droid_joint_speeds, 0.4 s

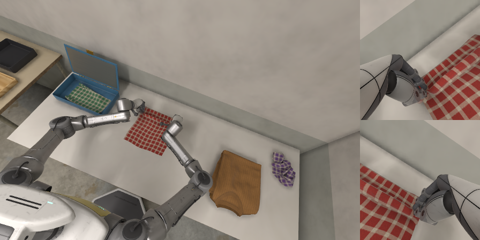R joints 55 43 -68 89 33 -57 72, 759 -166 868, 3 10 -99, 100 -1 3, 0, tips 18 48 133, 25 57 135, 6 57 135, -11 52 131. L joints 51 31 -56 84 32 -60 53, 762 88 869, 1 -10 -99, -98 18 -3, 0, tips 18 -45 134, 24 -59 136, 6 -57 135, -11 -52 132. Torso joints 757. Base. Camera 200 -265 1982, 48 5 -87, 35 -93 14

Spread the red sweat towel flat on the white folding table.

[0.04, -0.02, -0.06, -0.03, 0.28, -0.09, -0.12, 1.00, 0.000, 0.000, 0.000, 0.000, 0.000, 0.000, 0.000, 0.000, 0.000, 0.000, 0.000, 0.000, 0.05, -0.02, -0.10, -0.05, 0.22, -0.14, -0.05, 1.00, 0.000, 0.000, 0.000, 0.000, 0.000, 0.000, 0.000, 0.000, 0.000, 0.000, 0.000, 0.000, 0.002, 0.000, 0.000, 0.000]
